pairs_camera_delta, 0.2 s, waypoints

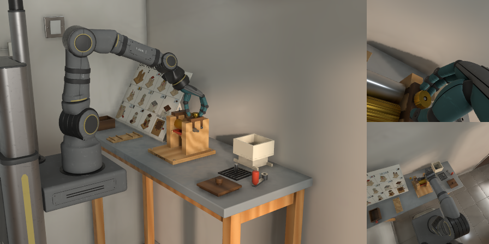R 41 -32 1711, 0 96 27, 98 -5 19, 29, tips 13 18 104, 20 60 105, 6 60 105. Base. Camera 610, -1 -96 -28

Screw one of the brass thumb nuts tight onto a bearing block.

position x=+1 y=+0 z=-1 rotation rx=+0.3 ry=-20.8 rz=-6.1 grip=-1 thumb thumb_x=+0 thumb_y=+0 thumb_z=+0 index index_x=+0 index_y=+0 index_z=+0 middle middle_x=+0 middle_y=+0 middle_z=+0 | base forward=+0 left=+0 turn_left=+0.0
